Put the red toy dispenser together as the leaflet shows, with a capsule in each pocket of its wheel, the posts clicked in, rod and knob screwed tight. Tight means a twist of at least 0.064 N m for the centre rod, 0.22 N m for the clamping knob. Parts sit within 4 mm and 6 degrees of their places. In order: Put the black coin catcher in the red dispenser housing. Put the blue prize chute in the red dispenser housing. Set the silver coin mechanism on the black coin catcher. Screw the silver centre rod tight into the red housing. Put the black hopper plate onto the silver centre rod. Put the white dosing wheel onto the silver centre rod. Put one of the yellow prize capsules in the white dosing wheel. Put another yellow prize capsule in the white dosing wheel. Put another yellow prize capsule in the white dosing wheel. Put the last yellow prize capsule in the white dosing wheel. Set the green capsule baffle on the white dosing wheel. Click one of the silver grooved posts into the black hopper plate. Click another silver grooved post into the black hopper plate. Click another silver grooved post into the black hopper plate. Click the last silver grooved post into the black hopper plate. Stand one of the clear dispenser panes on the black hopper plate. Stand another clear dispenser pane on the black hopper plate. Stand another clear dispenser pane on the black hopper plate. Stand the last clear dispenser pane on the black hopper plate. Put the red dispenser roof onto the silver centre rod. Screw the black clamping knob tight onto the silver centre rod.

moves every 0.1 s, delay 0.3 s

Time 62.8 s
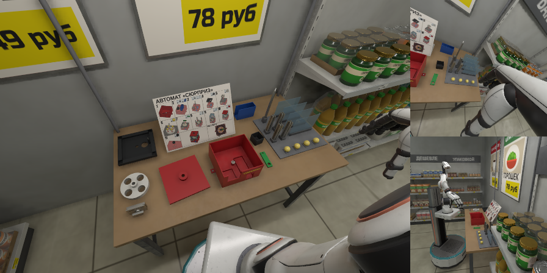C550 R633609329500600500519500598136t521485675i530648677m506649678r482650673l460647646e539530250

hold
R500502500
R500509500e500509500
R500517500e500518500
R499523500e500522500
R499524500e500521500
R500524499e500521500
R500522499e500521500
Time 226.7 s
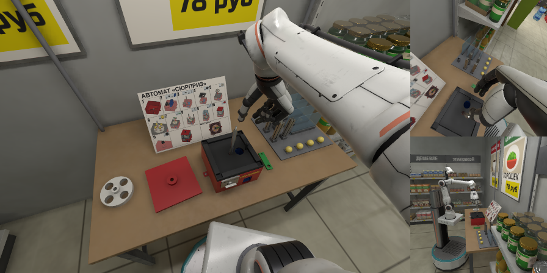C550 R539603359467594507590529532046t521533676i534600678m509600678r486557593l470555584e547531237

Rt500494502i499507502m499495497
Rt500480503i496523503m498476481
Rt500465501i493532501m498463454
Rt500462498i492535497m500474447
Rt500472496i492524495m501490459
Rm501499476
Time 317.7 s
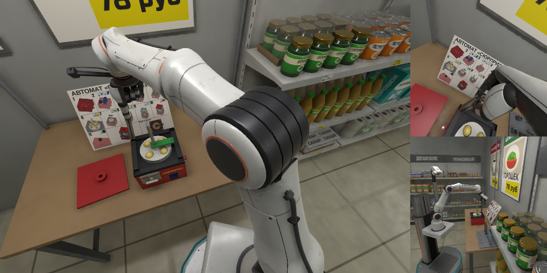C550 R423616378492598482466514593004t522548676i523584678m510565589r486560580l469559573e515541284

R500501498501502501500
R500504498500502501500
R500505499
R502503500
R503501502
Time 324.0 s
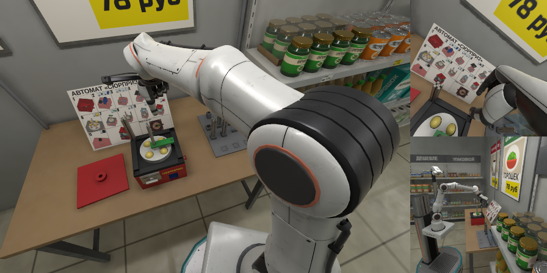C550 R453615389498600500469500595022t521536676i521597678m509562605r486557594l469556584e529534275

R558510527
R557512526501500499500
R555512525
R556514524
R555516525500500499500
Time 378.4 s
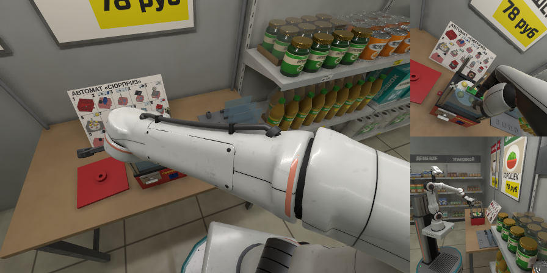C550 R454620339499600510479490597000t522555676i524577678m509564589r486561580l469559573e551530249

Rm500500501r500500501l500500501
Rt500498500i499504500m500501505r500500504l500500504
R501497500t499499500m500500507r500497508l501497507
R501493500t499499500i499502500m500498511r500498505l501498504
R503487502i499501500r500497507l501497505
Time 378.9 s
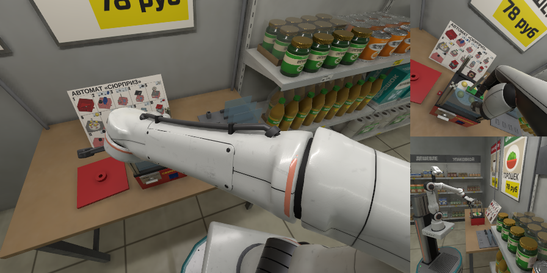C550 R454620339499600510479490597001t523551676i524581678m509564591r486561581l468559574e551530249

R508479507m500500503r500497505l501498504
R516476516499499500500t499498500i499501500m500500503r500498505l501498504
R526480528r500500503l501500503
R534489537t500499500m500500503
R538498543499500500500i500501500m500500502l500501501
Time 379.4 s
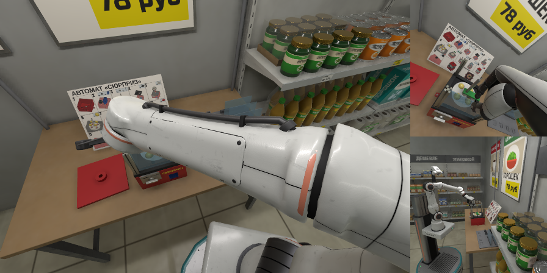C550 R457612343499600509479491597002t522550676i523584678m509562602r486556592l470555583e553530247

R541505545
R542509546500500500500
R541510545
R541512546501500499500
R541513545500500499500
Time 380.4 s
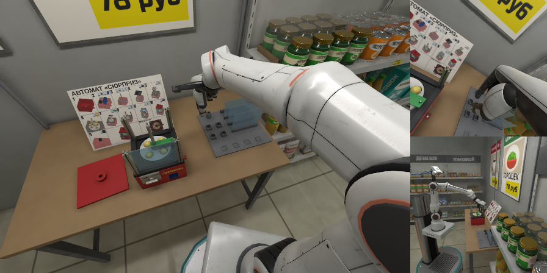C550 R499619391499600504477496597004t521548676i522585678m509562605r486557594l470556584e542530261

R540516544
R539516543
R539517543501500500500
R539518543
R539518543500500500500
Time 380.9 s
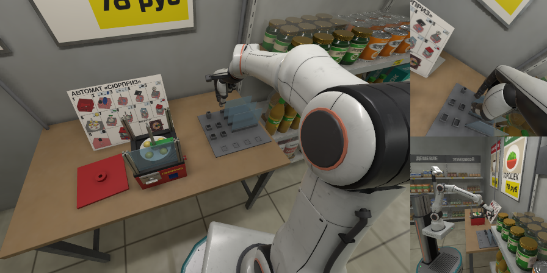C550 R521628415500600502476498597004t521548676i522585678m509562605r486557594l470556584e542535283

R538519542
R533521537501500499500
R525522527
R514522517
R506522508
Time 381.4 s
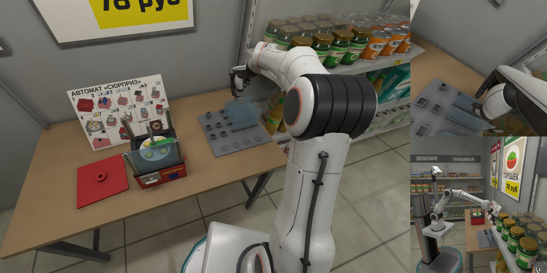C550 R542639438500600500475500597004t521548676i522585678m509562605r486557594l470556584e548549307

R501520501
R499514498
R499508498
R499503499500500500500
hold
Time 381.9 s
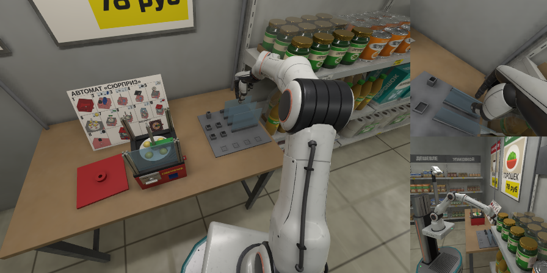C550 R546650443500600501475499597004t521548676i522585678m509562605r486557594l470556584e550554313

hold
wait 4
R500498498
hold
R500499499
hold
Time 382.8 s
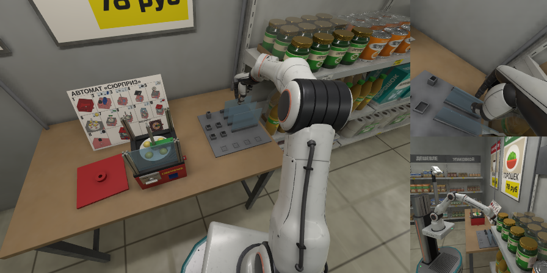C550 R545650443500600501475499597004t521548676i522585678m509562605r486557594l470556584e550554313

Rt500501500
Rt500504500i500496500
hold
Rt500504500i500496500
Rt500504500i501496500
Ri501496500
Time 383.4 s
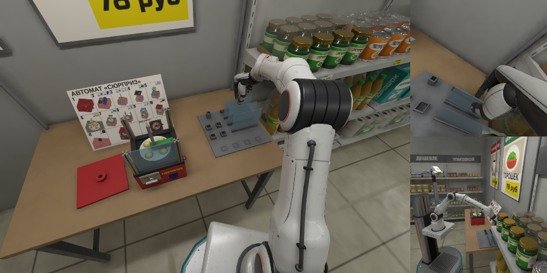C550 R545651443500600501475499597000t521551676i522583678m509562605r486557594l470556584e550554313

Rt500504500i501496500
Rt500504500i500496500
Rt500501499i500498499
Rt500507497i501492497m500500497r500500498l501500498
Rt501513495i502486495m500499495r500500496l501501496
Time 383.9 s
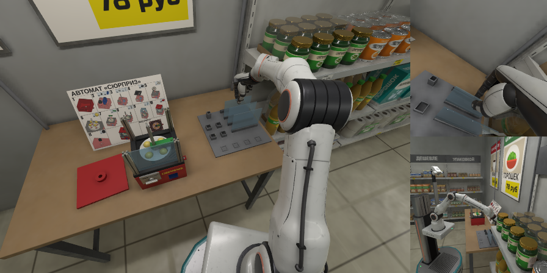C550 R545650443500600501475499597000t522556677i523578678m509562605r486557594l470556584e550554313

Rt502516494i503485494r500500496
Rt502516495i503485494m500500495r500500496l501501496
Rm500500495r500500496l501501497
Rm500500496r500501496l500501497
Rm500500496r500501496l500501497
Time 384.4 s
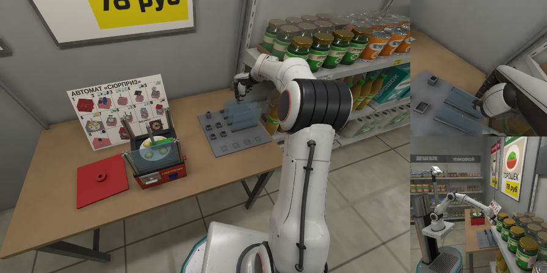C550 R545651443500600501475499597000t522557676i524575678m509561601r486557590l470556581e550554313

Rm500500496r500501496l500501497
Rm500500496r500501496l500501497
R501495499m500501496r499501497l500501497
R500491499
R498484498m500502498r499502498
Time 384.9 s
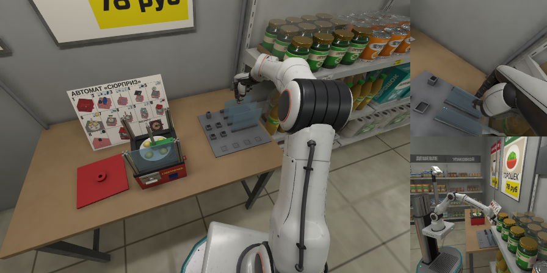C550 R545651443500600501475499597000t522557676i524576678m509562593r486558582l470559575e550554313

R493477496
R482470491
R469467486
R458468480500499500500
R454469475500498500500
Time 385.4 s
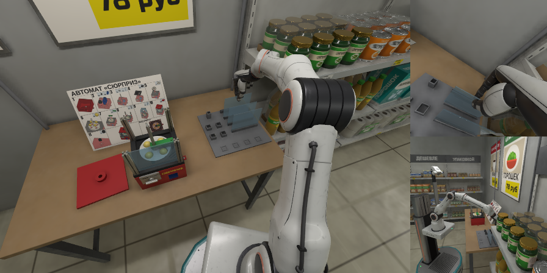C550 R543643442500600501476499597000t522557676i524576678m509564589r486560580l469559573e548551309

R453469472500492500500
R454468469500485500500
R456469467500479500500
R457469464500473500500
R459470463500470501500
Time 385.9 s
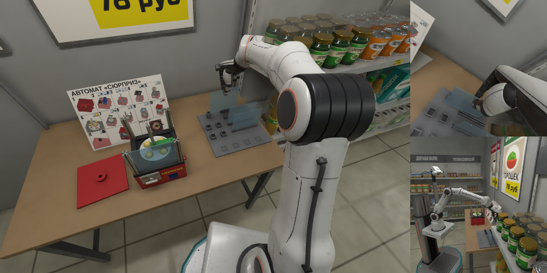C550 R519626430500600503468497595000t522557676i524576678m509564589r485560580l469559573e541541295

R460470461500470501500
R462470459500470501500
R464470458500470502500
R466470456499470502500
R468471454499469502500
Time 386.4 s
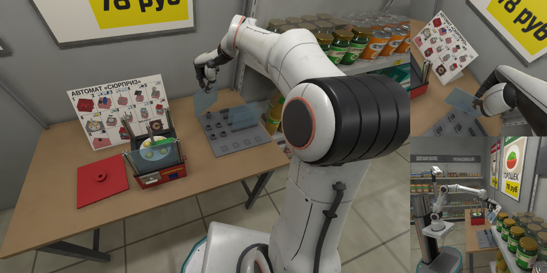C550 R496610410501600506425497566000t522557676i524576678m509564589r485560580l469559573e539536285

R469471452499469502500
R472472451499470502500
R475473451499471502500
R478476451498472502500
R484483461498478502500
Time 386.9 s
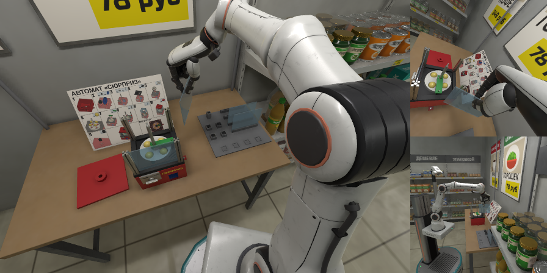C550 R478595385496600507401495515000t522557676i524576678m509564589r485560580l469559573e538534279

R491489474498485501500
R497494486498492501500
hold
hold
hold
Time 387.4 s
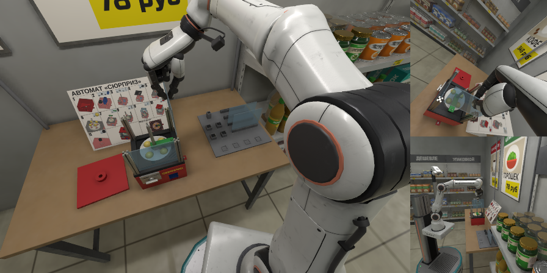C550 R468585365492600505403494476000t522557676i524576678m509564589r485560580l469559573e537534277

R501499499499500500500
hold
R500500499
R500502499501502500500
R500504499502503501500
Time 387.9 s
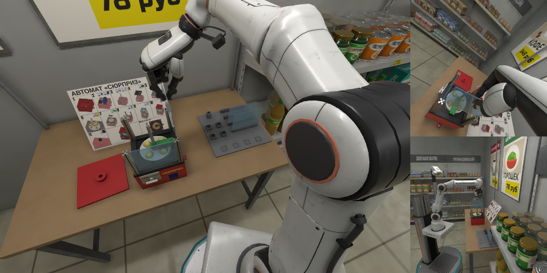C550 R468585365492600503403493475000t522557676i524576678m509564589r485560580l469559573e536534278

R501504498
R502505499
R502504498
R502503497
R501503497
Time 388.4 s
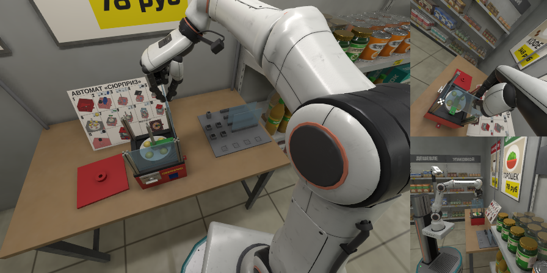C550 R468587365491599505403492478000t522557676i524576678m509564589r485560580l469559573e537533276

R501504498
R501504500499500499500
R501504501
R500503500499500500500
hold
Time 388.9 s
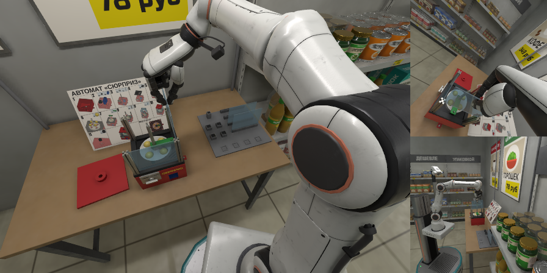C550 R468590364491599505403492478000t522557676i524576678m509564589r485560580l469559573e537533275

R501499499
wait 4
R502499499
hold
Rt503516494r500501499
hold
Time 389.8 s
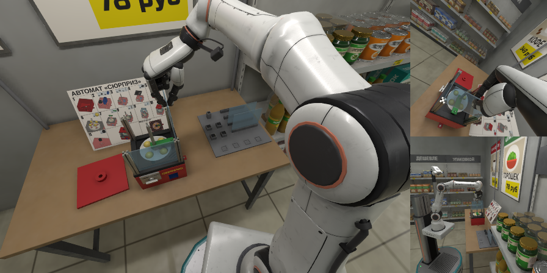C550 R468591365492600504403493478000t522557676i524576678m509564589r485560580l469559573e537533276

hold
R500505500499500499500
R500513502498500499500
R500526503498500500500
R500536502498500500500
R500544501
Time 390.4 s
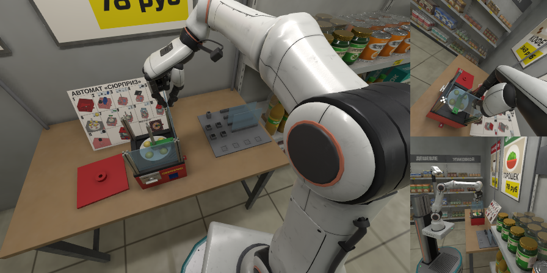C550 R468595365493600502403493478000t522557676i524576678m509564589r486561579l469559573e536534278

R501545500
R502536498
R501525498
R501514499
R501506499
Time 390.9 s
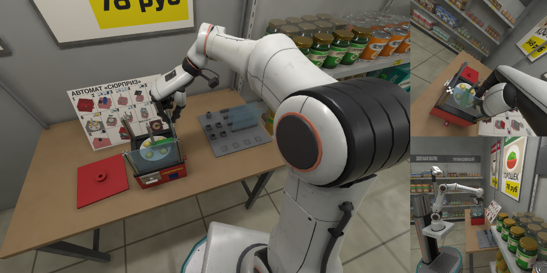C550 R468617366493600500403493478000t522557676i524576678m509564589r486561579l469559572e535535281

hold
hold
R501500499500501500500t501508497i501492497
Rt500499500i500499500
Ri500501500
